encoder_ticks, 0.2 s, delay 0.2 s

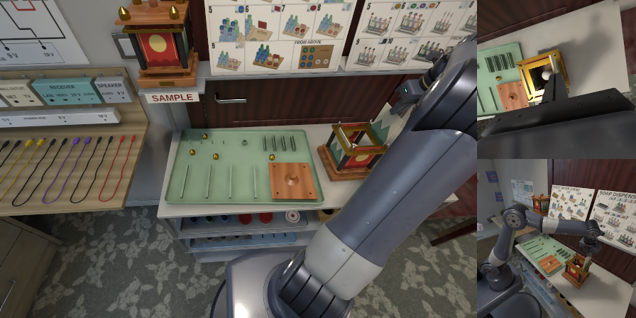R joints 45 37 56 15 73 -50, 511 -377 279, 35 0 -94, 3 -100 1, 2. Torso joints 492. Base. Camera 16 148 691, 62 -3 -78, -6 -100 0
2564,2472,2680,2220,2883,1483,2,492,0,0,2048

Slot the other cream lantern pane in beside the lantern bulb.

2563,2488,2736,2227,2812,1464,0,492,0,0,2048
